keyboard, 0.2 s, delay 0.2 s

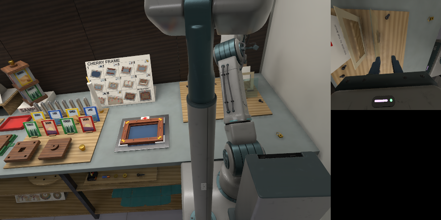R 331 602 982, -1 96 -27, 5 -27 -96, 32. Base. Camera 768, -8 63 77, 99 13 0

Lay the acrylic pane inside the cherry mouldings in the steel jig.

> d8 f6 w3
